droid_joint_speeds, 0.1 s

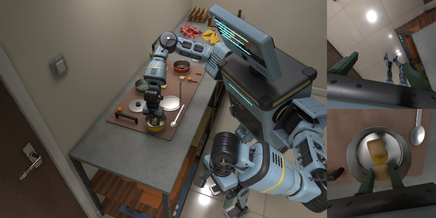R joints -46 138 41 104 -79 54 2, 482 -281 58, 0 0 -100, -76 65 0, 34. L joints 128 52 -77 89 100 -115 40, 498 340 358, 0 0 -100, 0 -100 0, 110. Torso joints 447. Base. Camera 779 627 1077, -27 -67 -69, -92 40 -4

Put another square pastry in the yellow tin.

[-0.19, 0.08, -0.04, -0.13, -0.07, -0.15, 0.01, 0.70, 0.00, 0.00, 0.00, -0.01, 0.00, 0.00, 0.00, 0.00, 0.000, 0.000, 0.000, 0.00]
